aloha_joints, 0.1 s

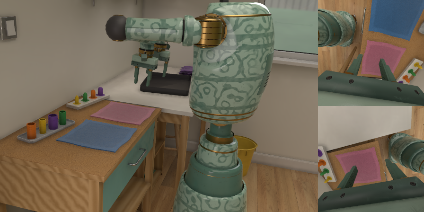R joints 74 46 -79 122 108 -113 15, 402 -175 965, 7 1 -100, -99 -10 -7, 79. L joints 95 23 -102 118 108 -96 40, 376 54 969, 9 0 -100, 99 9 9, 48. Torso joints 363. Base. Camera -233 1432 1361, 33 -89 -32, -93 -37 7
[1.653, 0.404, -1.777, 2.051, 1.878, -1.680, 0.702, 0.44, 1.292, 0.799, -1.371, 2.126, 1.886, -1.971, 0.264, 0.72, 0.363, 0.000, 0.000, 0.000]

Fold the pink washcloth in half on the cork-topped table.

[1.697, 0.401, -1.788, 2.073, 1.897, -1.670, 0.717, 0.44, 1.338, 0.811, -1.392, 2.159, 1.900, -1.964, 0.287, 0.72, 0.337, 0.000, 0.000, 0.000]
